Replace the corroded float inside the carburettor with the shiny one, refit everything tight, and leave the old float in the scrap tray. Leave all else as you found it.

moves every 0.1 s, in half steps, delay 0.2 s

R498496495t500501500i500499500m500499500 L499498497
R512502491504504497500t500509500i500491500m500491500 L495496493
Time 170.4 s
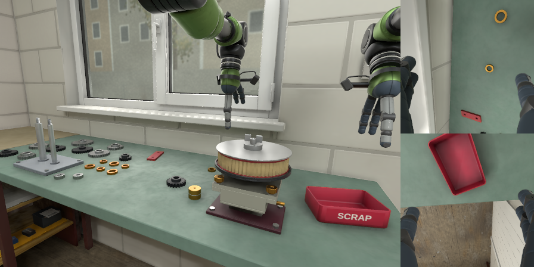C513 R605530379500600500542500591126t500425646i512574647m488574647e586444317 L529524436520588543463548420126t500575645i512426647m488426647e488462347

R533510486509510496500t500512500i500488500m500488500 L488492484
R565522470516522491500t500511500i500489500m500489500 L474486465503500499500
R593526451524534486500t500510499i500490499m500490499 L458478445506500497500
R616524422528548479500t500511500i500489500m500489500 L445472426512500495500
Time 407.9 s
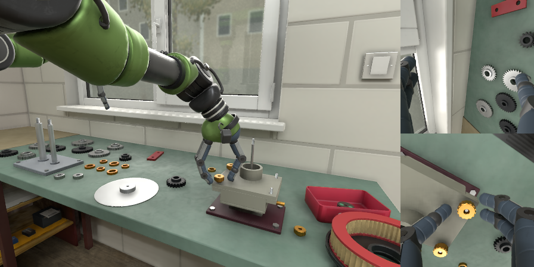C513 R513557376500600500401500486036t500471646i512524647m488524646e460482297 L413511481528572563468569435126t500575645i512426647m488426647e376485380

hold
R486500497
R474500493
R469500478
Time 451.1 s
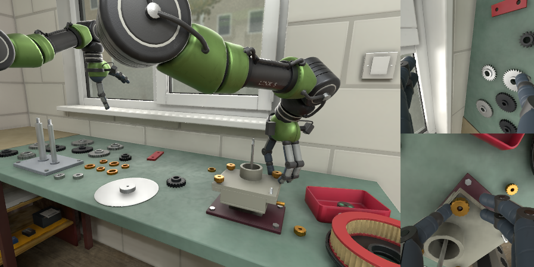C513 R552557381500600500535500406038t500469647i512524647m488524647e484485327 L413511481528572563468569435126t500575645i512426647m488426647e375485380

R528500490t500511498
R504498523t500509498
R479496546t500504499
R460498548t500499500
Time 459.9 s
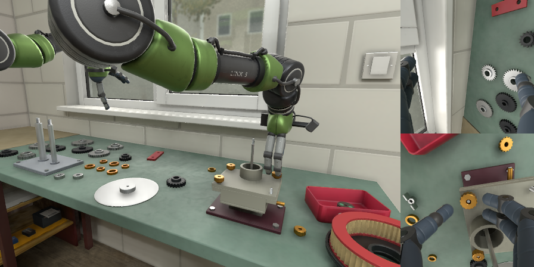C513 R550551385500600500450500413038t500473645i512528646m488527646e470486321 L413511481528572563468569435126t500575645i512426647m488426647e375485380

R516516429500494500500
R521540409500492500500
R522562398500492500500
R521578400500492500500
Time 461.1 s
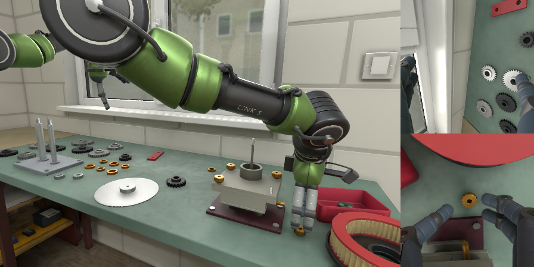C513 R556573359499600501457500410037t500473645i512527646m488526646e471486321 L413511481528572563468569435126t500575645i512426647m488426647e376485380

hold
R497512496498500499500t500504500i500496500m500495500
R497526496
R497532496t500504500
R497526496t500504500i500496500m500495500
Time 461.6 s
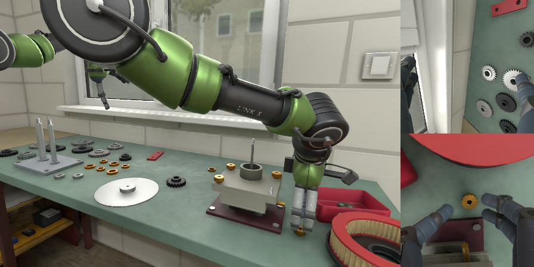C513 R556574359500600500457500410035t500473645i512526646m488526646e471486321 L413511481528572563468569435126t500575645i512426647m488426647e375485380

R499516497t500504500m500496500
Rt500504500i500496500m500496500
Rt500504500i500496500m500495500
R498498499t500504500
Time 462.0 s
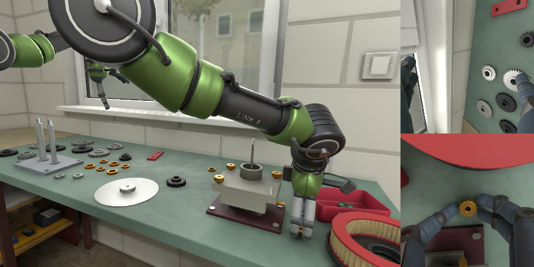C513 R556579358500600500457500410024t500479645i512521646m488519646e473486322 L413511481528572563468569435126t500575645i512426647m488426647e375485380

Rt500504500i500496500m500495500
Rt500499500m500501500
Ri500499501m500501500
Rt500504499i500499500m500496499
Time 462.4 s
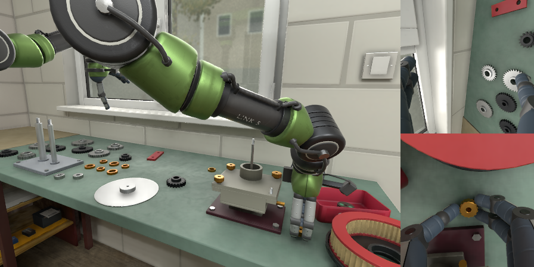C513 R556579358500600500457500410018t500482645i512518646m488517647e473486322 L413511481528572563468569435126t500575645i512426647m488426647e375485380

Rt500509497i500497499m500493498
R498496499t500507498m500494498
R498486499t500506498i500495498m500494498
R498468499t500506498
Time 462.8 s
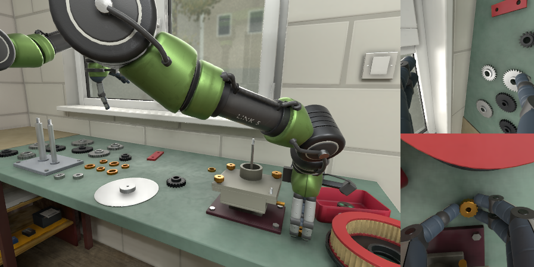C513 R556579358500600500457500410016t500483645i512517647m488516647e473486322 L413511481528572563468569435126t500575645i512426647m488426647e375485380

R498438499t500507498i500494498m500493498
R498408499500498500500
R494384499500490500500
R490374501500480500500t500508498i500494498
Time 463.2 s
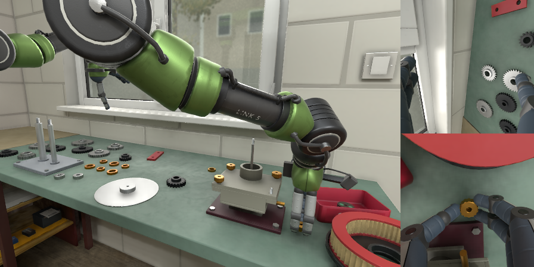C513 R556573358500600500457500410016t500483645i512517646m488515647e470486321 L413511481528572563468569435126t500575645i512426647m488426647e375485380

R477392505500456500500t500509497i500493497m500492497
R467418509500434500500i500492497m500491497
R459450512499418502500
R457472513501410503500
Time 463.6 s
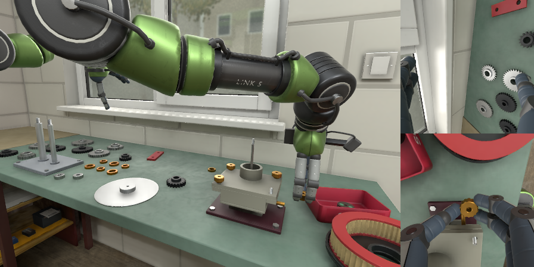C513 R555556359500600500466500406015t500484645i512517646m488515647e466486320 L413511481528572563468569435126t500575645i512426647m488426647e375485380

R457486513501408503500t500509496
R454494513502408501500
R456498514502410501500
R458502513502414501500
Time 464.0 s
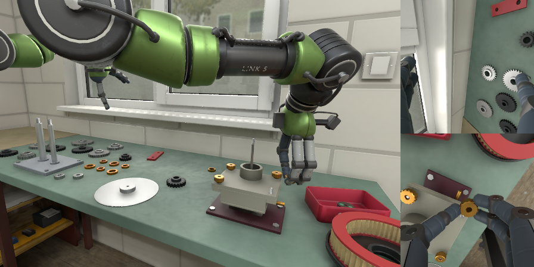C513 R547549361500600499521499402015t500484645i512516646m488515647e468486320 L413511481528572563468569435126t500575645i512426647m488426647e376485380

R468512508499434502500
R479520505499458502500
R490518501499480502500
hold
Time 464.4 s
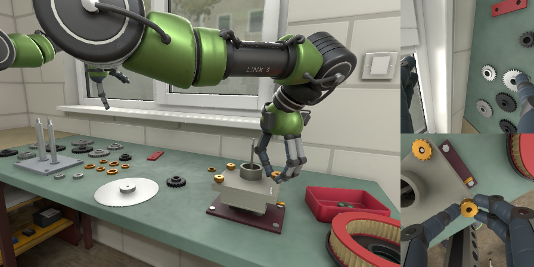C513 R541550363500600500559500419015t500484645i512516646m488515647e470486321 L413511481528572563468569435126t500575645i512426647m488426647e375485380

hold
hold
R496498498
hold
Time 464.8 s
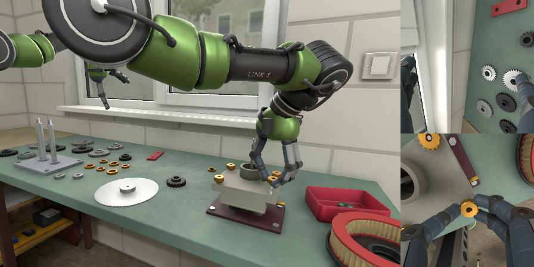C513 R540552364500600499566500425015t500484645i512516646m488515647e471486321 L413511481528572563468569435126t500575645i512426647m488426647e375485380

R498502499
R498510499
R498516499
R498520499
R499518497
hold
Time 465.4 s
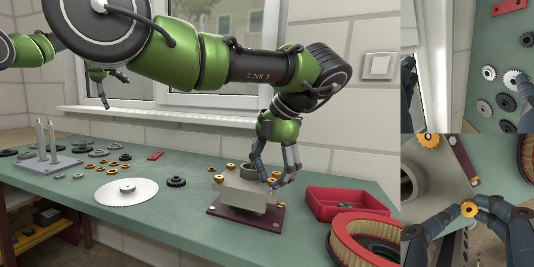C513 R540554364500600499566500425015t500484645i512516646m488515647e471486321 L413511481528572563468569435126t500575645i512426647m488426647e375485380

hold
hold
R500498500
hold
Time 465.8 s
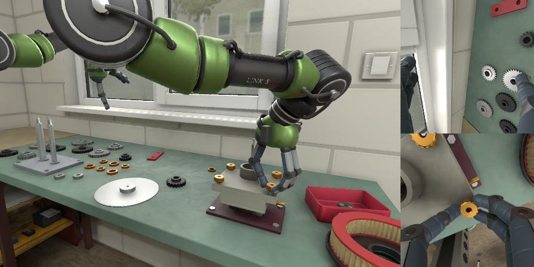C513 R540556363500600499566500425015t500484645i512516646m488515647e471486321 L413511481528572563468569435126t500575645i512426647m488426647e375485380

Rt500507498i500495499m500493498
R500500500t500502499i500498499m500498499
Rt500499500i500501500m500501500
Rt500498500i500502500m500502500
R501502498t500497500i500503500m500503500
R508502490t500496500i500504500m500504500
R517502482t500494500i500506500m500508499
R531500485m500507500
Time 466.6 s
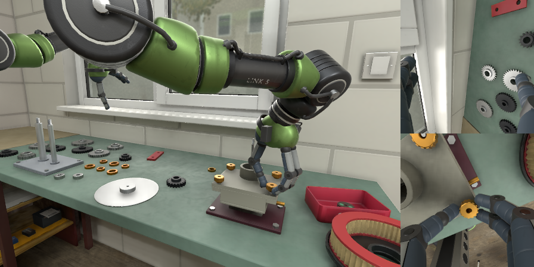C513 R540556363500600499566500425021t500481645i512519646m488518647e472486321 L413511481528572563468569435126t500575645i512426647m488426647e376485380

R544500490t500496500m500504500
R549500486
R543500471
R524500456t500505499
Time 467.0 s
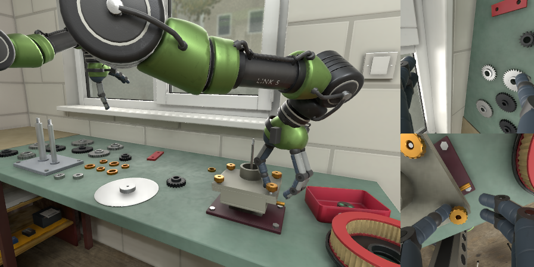C513 R546556362500600500566500425038t500469646i512524646m488524647e477486323 L413512481528572563468569435126t500575645i512426647m488426647e375485380

R499500447t500507499
R472500452
R451500468t500504500
R445500497
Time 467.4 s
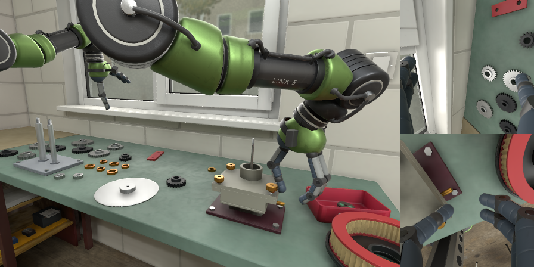C513 R549556356500600500566500424032t500475645i512524646m488524647e478486323 L414511481528572563468569435126t500575645i512426647m488426647e375485380

R452500521t500498501
R472500542t500496501
R497500551t500492502
R527500547t500490502
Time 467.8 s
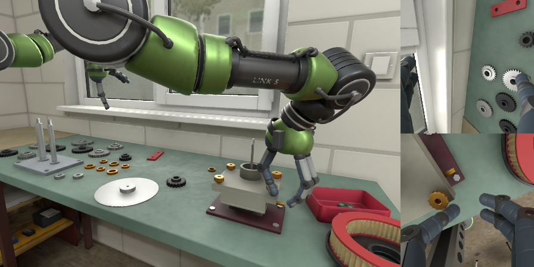C513 R541556355499600499566500425025t500482644i512524646m488524647e471486321 L413511481528572563468569435126t500575645i512426647m488426647e376485380

R554498534t500491502
R561500506
R548502479t500504500
R522500455t500505499
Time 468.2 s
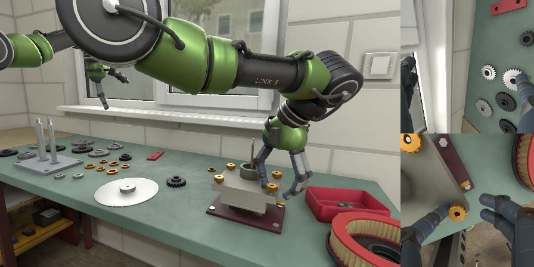C513 R544556362500600499566500425040t500467647i512524646m488524647e475486322 L412512481528572563468569435126t500575645i512426647m488426647e375485380

R495498447t500506499
R469498453t500506499
R449500472
R445500500
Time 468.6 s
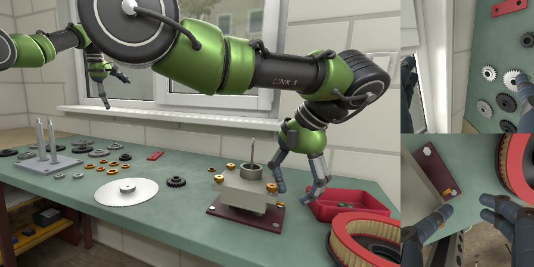C513 R550557356500600500566500424033t500474645i512524646m488524647e478486323 L414511481528572563468569435126t500575645i512426647m488426647e376485380

R452500524
R474500543t500496501
R499500552t500492501
R527500547t500491502
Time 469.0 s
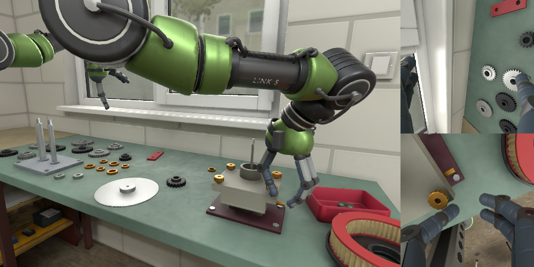C513 R542557354499600499566500425026t500481644i512524646m488524647e472486321 L413511481528572563468569435126t500575645i512426647m488426647e376485380

R551498535t500492501
R558500507
R548500479t500504499
R524500456t500506499
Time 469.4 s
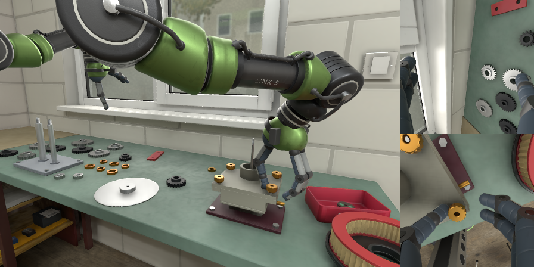C513 R546557362500600499566500425040t500467646i512524646m488524647e477486323 L413512482528572563468569435126t500575645i512426647m488426647e375485380

R497498448t500506499
R468498455t500506499
R447500471t500503500
R444500499
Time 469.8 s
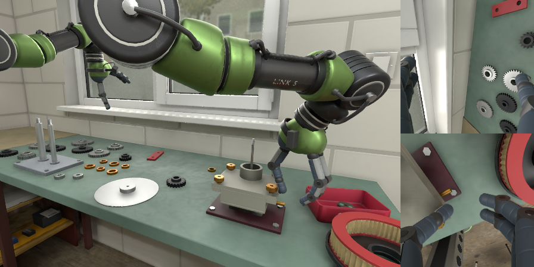C513 R550557356500600500566500424033t500474645i512524646m488524647e479486323 L414511481528572563468569435126t500575645i512426647m488426647e376485380

R452500524
R474500543t500496501
R499500552t500494502
R527500547t500492502
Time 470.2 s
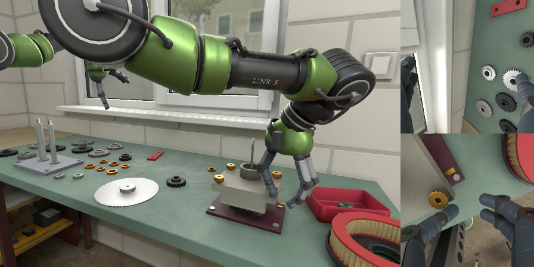C513 R541557355499600499566500425027t500480644i512524646m488524647e471486321 L413511481528572563468569435126t500575645i512426647m488426647e376485380

R551498535t500494501
R558500507
R548500479t500505499
R524500456t500506499
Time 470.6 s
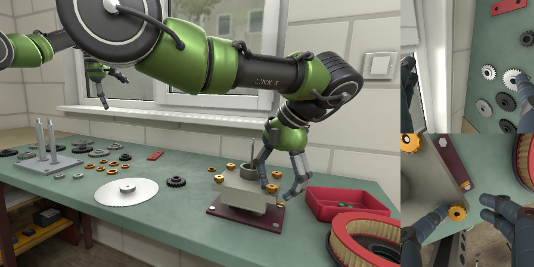C513 R544557362500600499566500425040t500467647i512524646m488524647e475486322 L412512481528572563468569435126t500575645i512426647m488426647e375485380

R498498446t500507499
R469498453t500507499
R450500470
R445500500
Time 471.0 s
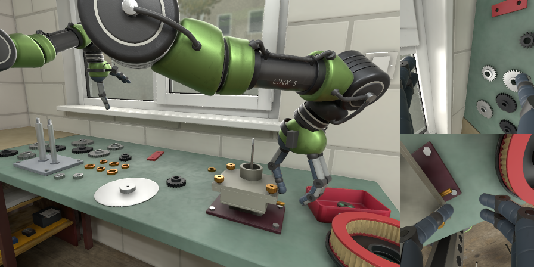C513 R550557356500600500566500424033t500475645i512524646m488524647e479486323 L414511481528572563468569435126t500575645i512426647m488426647e376485380

R454500525
R476500544t500497500
R494500552t500493501
R500498550t500492502
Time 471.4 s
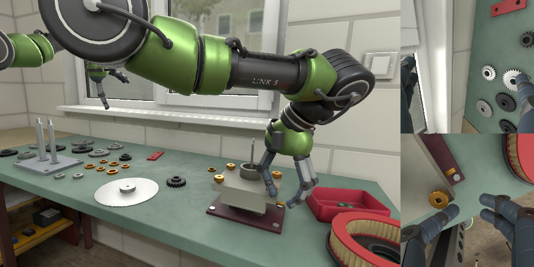C513 R541557355499600499566500425026t500481644i512524646m488524647e472486321 L413511481528572563468569435126t500575645i512426647m488426647e376485380

R502496547t500493502
R497498530
Rt500501500
R495498502t500502499
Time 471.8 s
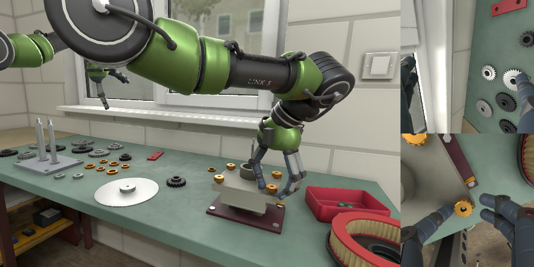C513 R540557363500600499566500425035t500472646i512524646m488524647e472486321 L413512481528572563468569435126t500575645i512426647m488426647e375485380

Rt500503499
hold
Rt500501500
R504500493
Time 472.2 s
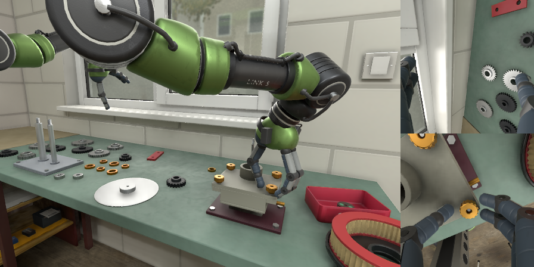C513 R540557363500600499566500425033t500474645i512524646m488524647e472486321 L413511481528572563468569435126t500575645i512426647m488426647e376485380

R513500484
R526500482501500498500
R540498490
R546498491
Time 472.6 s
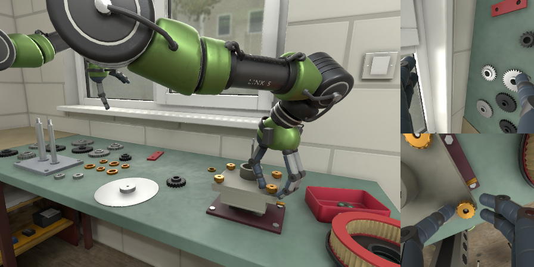C513 R541557362500600499566500425032t500475645i512524646m488524647e472486321 L413512481528572563468569435126t500575645i512426647m488426647e376485380

R547498480500500500500
R534500464t500507499
R513500448t500508499
R485500448t500507499
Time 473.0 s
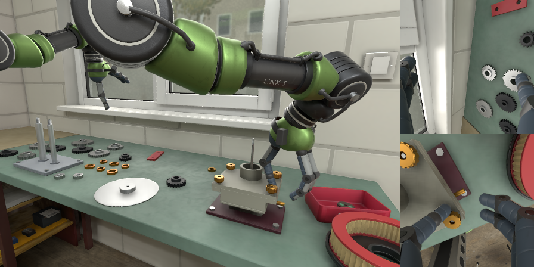C513 R548557361500600500566500425038t500470646i512524646m488524647e477486323 L413512482528572563468569435126t500575645i512426647m488426647e375485380

R459500459t500504499
R447498484
R450498511t500499500
R460498531t500498500
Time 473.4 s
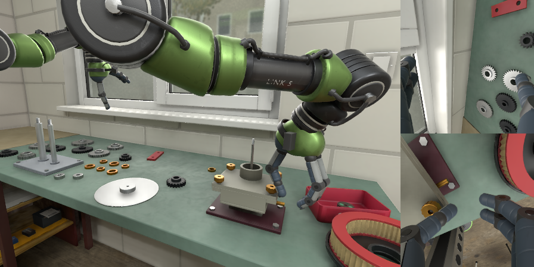C513 R546557353500600500566500425029t500478645i512524646m488524647e476486322 L413511481528572563468569435126t500575645i512426647m488426647e376485380

R470500538t500496501
R497500539t500493502
R533500539t500493502
R558498523t500495501
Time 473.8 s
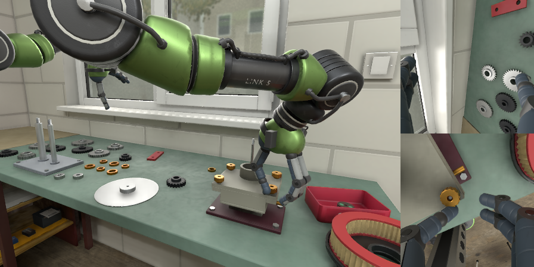C513 R539557358500600500566500425030t500477645i512524646m488524647e470486321 L413511481528572563468569435126t500575645i512426647m488426647e376485380

R565498495
R555498483t500504499
R542500494t500508499
R514500512t500511498
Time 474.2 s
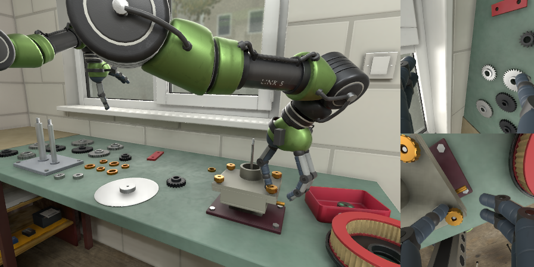C513 R548557361500600500566500425042t500465647i512524646m488524647e478486323 L413512482528572563468569435126t500575645i512426647m488426647e375485380

R478498531t500508499
R451498535t500503499
R443498525t500499500
R448498499
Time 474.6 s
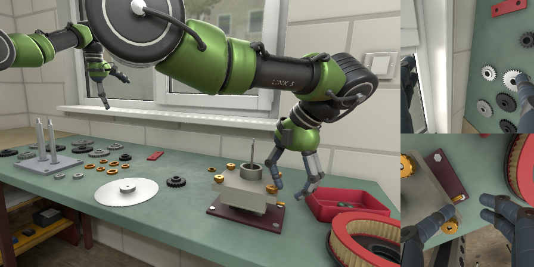C513 R548557363500600500566500425031t500476645i512524646m488524647e480486324 L413511481528572563468569435126t500575645i512426647m488426647e375485380

R457498467
R485498462
R526500482
R553500495
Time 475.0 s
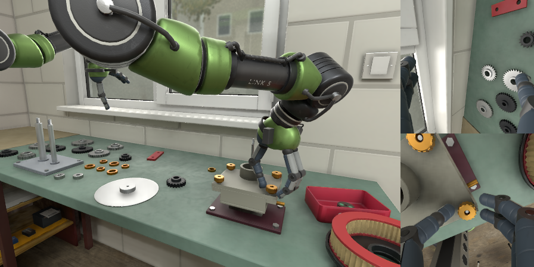C513 R540557362500600500566500425032t500475645i512524646m488524647e472486322 L413512482528572563468569435126t500575645i512426647m488426647e376485380

R560500487t500502500
R554500482t500507499
R541500493t500510499
R511500513t500511498
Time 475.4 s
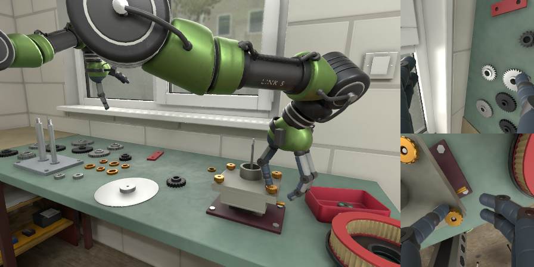C513 R548557361500600500566500425039t500468647i512524646m488524647e478486323 L413512482528572563468569435126t500575645i512426647m488426647e375485380

R477498533t500507499
R451498535t500501500
R441498524t500497500
R448498499
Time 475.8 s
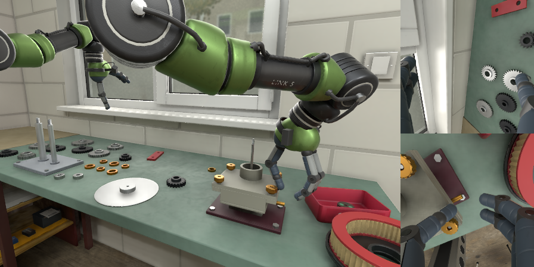C513 R547557364500600500566500425029t500478645i512524646m488524647e478486323 L413511481528572563468569435126t500575645i512426647m488426647e375485380

R457498467
R485498462
R524500481
R551500494
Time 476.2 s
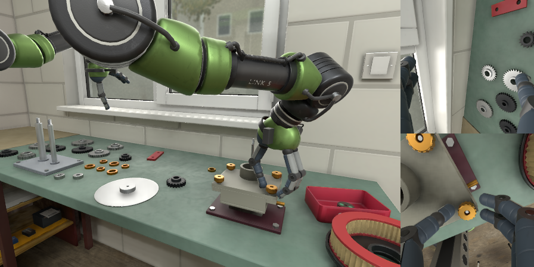C513 R540557362500600500566500425032t500475645i512524646m488524647e472486322 L413512482528572563468569435126t500575645i512426647m488426647e375485380

R560500487t500502500
R554498482t500507499
R541500493t500510499
R512500511t500511498
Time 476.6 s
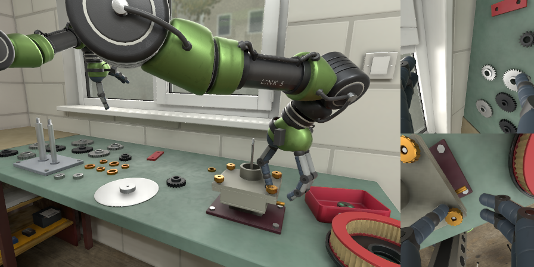C513 R548557361500600500566500425040t500467646i512524646m488524647e478486323 L413512482528572563468569435126t500575645i512426647m488426647e375485380

R477498533t500505499
R451498535t500500501
R443498525t500498501
R448498499
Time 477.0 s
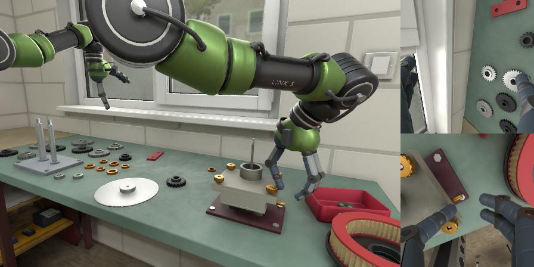C513 R549557363500600500566500425030t500477645i512524646m488524647e480486324 L414511481528572563468569435126t500575645i512426647m488426647e375485380

R456498469
R485498462t500499500
R524500481
R553500495
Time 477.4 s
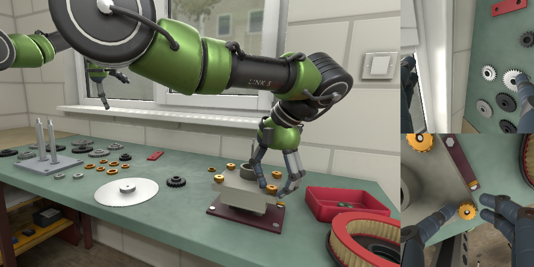C513 R540557362500600500566500425032t500475646i512524646m488524647e471486321 L413512481528572563468569435126t500575645i512426647m488426647e375485380

R560500487
R554498482t500506498
R541500493t500510498
R512500511t500511498
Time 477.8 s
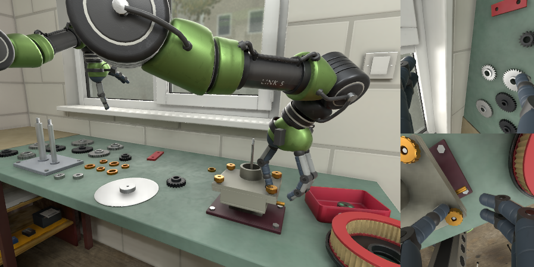C513 R548557361500600500566500425039t500468647i512524646m488524647e478486323 L413512482528572563468569435126t500575645i512426647m488426647e375485380

R477498533t500505499
R451498535t500499500
R441498524
R448498499
